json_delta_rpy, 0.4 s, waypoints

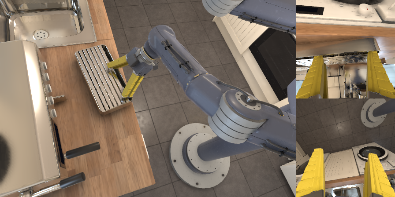R 374 -550 1144, 0 0 -100, 0 100 0, 110. L 756 -81 958, 55 33 -77, -52 86 0, 110. Camera 740 292 1643, -14 -42 -90, -98 -6 18

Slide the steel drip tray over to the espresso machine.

{"right": {"position": {"x": 1.0, "y": 0.5, "z": -0.1}, "rotation": {"roll": -0.1, "pitch": 0.1, "yaw": 0.0}}, "left": {"position": {"x": -6.1, "y": 72.2, "z": -10.1}, "rotation": {"roll": 0.4, "pitch": 0.1, "yaw": -0.4}}}
